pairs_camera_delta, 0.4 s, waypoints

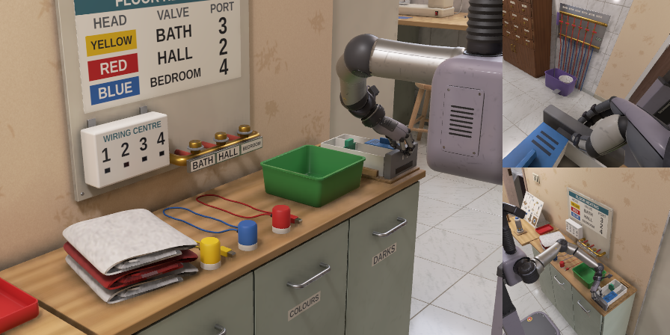R 397 -50 1829, 31 67 67, 78 22 -58, 16, tips 13 25 103, 18 53 106, 3 54 106, -9 34 55. Base. Camera 619, -1 -95 -32

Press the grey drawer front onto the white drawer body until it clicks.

position x=-1 y=-3 z=-2 rotation rx=+0.1 ry=+0.0 rz=+0.0 grip=-16 thumb thumb_x=-2 thumb_y=+15 thumb_z=-3 index index_x=+0 index_y=-9 index_z=-3 middle middle_x=+0 middle_y=-4 middle_z=-2 | base forward=+0 left=+0 turn_left=+0.0
